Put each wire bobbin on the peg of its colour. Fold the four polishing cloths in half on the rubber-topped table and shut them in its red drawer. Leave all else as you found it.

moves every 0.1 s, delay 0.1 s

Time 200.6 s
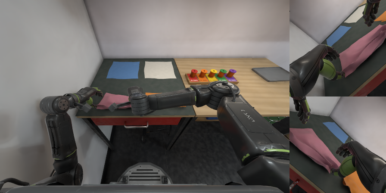C549 R481611343493596528476471593053t515513624i521580625m504581625r488581621l472583609e568567312 L432611344507596528477529407053t515487624i521419625m504419625r487418622l472417609e424625256 E500549

R510485525499500500500t500497500i500503500m500503500r500503500l500503500 L505486525499500501500t500503500i500497500m500497500r500497500
R512486529i500502500r500502500 L506487529l500498500
R514486531499500500500t500497500i500503500m500503500r500503500 L506487531499500500500t500503500i500497500m500497500r500497500l501499500e505486532
R514486531l500502500 L505486531
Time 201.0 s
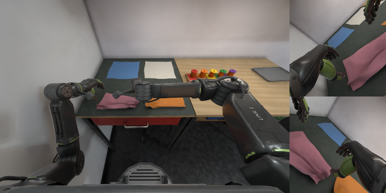C549 R484606352493596527476472593058t515510624i521583625m504583625r488584621l472587609e572562312 L433606353506596527476528407058t515490624i521417625m504417625r487416622l472414609e423620268 E500549

R514486532499500500500t500497500i500503500m500504500r500503500l501501500 L506486531500500500500t500503500i500497500m500497500r500497500l501499500
R513486531l501501500 L506487531499499501500
R513486531499500500500t500497500i500503500m500503500r500503500l500503499 L505487531t500504500i500497500m500497500r500497500l499496499
R512488528m500502500 L505487529500500500500
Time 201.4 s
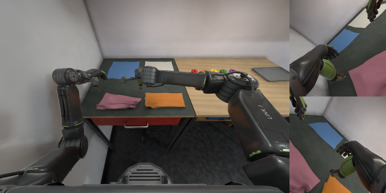C549 R490600368493597525476474594065t515507624i521587625m504587625r487587621l473589609e574557312 L435600368506597525476526406065t515493625i521413625m504413625r487412622l473412609e425613282 E500549

R511489524500500500500t500498500i500502500r500502500 L504489524500500500500
R508491516 L503492516
R504494508500500500500 L502495508
R502497503 L502497503
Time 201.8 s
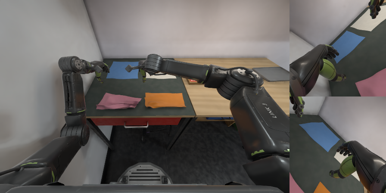C549 R495596379493597524476475594069t515505624i521589625m504589625r487590621l472590609e574554311 L437596379506597524476525406070t514496625i521411625m504411625r487411622l472409608e426606290 E500549

L501498500500500500500
hold
hold
R500500498
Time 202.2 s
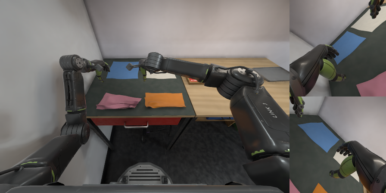C549 R495595380493597524476475594069t515505624i521589625m504589625r487590621l472590609e574554312 L437595380506597524476525406070t514496625i521411625m504411625r487411622l472409608e427605291 E500549

Re498503500 Le502499499
Re498501500 L501500499e503497497
Re499497500 L501500499e502494494
R501500499e499494500 Le501492493
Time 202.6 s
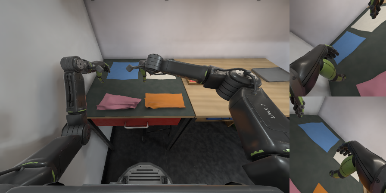C549 R495597380494597524476475594069t515505624i521589625m504589625r487590621l472590609e574556312 L437598380506597524476525406070t514496625i521411625m504411625r487411622l472409608e427607290 E500549

Re498493500 Le501491492
Re498493499 Le501490492
Re498492499 Le502488492
Re497491499 Le502488491
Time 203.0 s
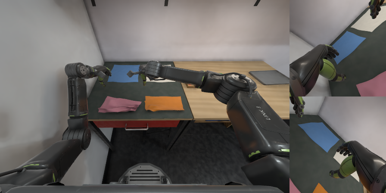C549 R495605380494597524476475594069t515505624i521589625m504589625r487590621l472590609e574561311 L437605380506597524476525406070t514496625i521411625m504411625r487411622l472409608e428610287 E500549

Re497491499 Le502488492
Re497492499 Le502488493
Re497493499 Le501489494
Re497494499 L500498498e501490495
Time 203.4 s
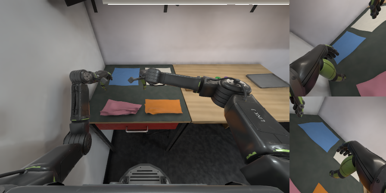C549 R495613380494597524476475594069t515505624i521589625m504589625r487590621l472590609e573564311 L437613380506597524476525406070t514496625i521411625m504411625r487411622l472409608e428613283 E500549

R501499499e497496499 Le501492496
R501498499e497498500 L501498499
Re499498500
R500498499
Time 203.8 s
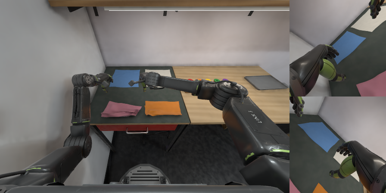C549 R495618380494597524476475594069t515505624i521589625m504589625r487590621l472590609e573567310 L437618380506597524476525406070t514496625i521411625m504411625r487411622l472409608e429614281 E500549

hold
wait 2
R500499497 L500499498
R499501495499500500500t500501500i500499500r500497500l500499500 L500500496499500500500i500501500r500502500l500502501e493499499
R497504491498500499500t500506500i500497500m500499500 L500503493498500501500t501495500i500503500m500501500e492499497
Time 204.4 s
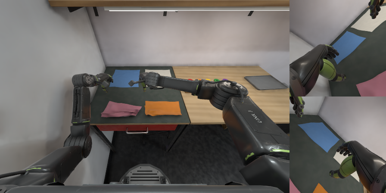C549 R495618380493597524476475594069t515505624i521589625m504589625r487590621l472590609e573567310 L437618380506597524476525406070t514496625i521411625m504411625r487411622l472409608e429614280 E500549

R494506486497500499500t500505500i500495500m500495500r500495500l500497500 L499506491497500501500i500504500m500504500r500504500l501504501
R493508483496500499500t500504500l499499500 L499507489497500501500
R493509482496500499500t500502500i500498500m500499500r500495500l499498499 L499508488496500501500t500497500i500503500m500502500r500505500l500504500
R493509482496500499500t500508500i500496500m500499500 L499509488496500501500t500497500i500503500m500504500
